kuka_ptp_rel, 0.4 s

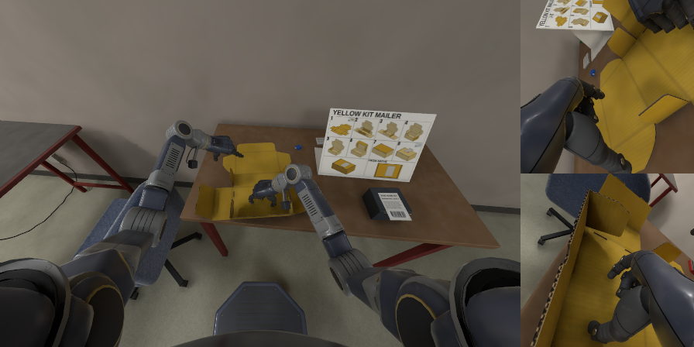R joints 9 25 -32 79 44 -79 -58, 462 -9 15, 1 0 -100, 17 98 0, 47, tips 15 4 123, 15 90 124, 7 43 74, -10 40 66, -21 39 60. L joints 22 50 -32 57 65 -76 -87, 635 136 112, 35 -8 -94, -8 99 -11, 71, tips 15 12 123, 15 -104 124, 6 -44 75, -10 -40 66, -21 -39 59. Torso joints 610. Base. Head 0 52. Camera 105 0 665, 62 0 -78, 0 -100 0

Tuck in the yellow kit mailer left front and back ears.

R: GRIP(47.7)
L: PTP_REL {A1 -0.26, A2 -1.76, A3 0.03, A4 -2.00, A5 -1.39, A6 3.42, A7 -1.26}
L: GRIP(42.9)
L: SET_thumb({thumb_x 0.3, thumb_y -18.3, thumb_z 0.4})
L: SET_index({index_x 0.0, index_y 12.7, index_z 1.0})
